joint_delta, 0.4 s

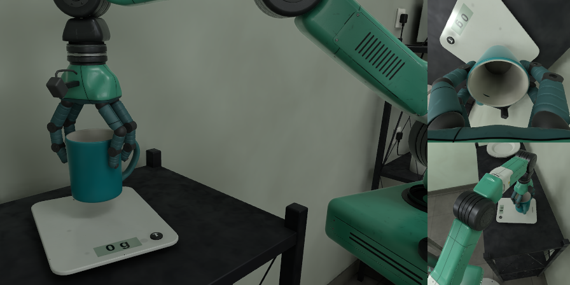R joints -66 46 55 0 79 15, 313 552 1167, 0 -1 -100, 64 77 0, 71, tips 19 -45 146, 18 42 146, -18 43 146, -18 -44 146. Torso joints 910. Camera -324 639 1373, 86 -42 -28, -43 -90 3

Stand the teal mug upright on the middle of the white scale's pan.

R488512530501454513485t499531493i500454485m500454485r500547485
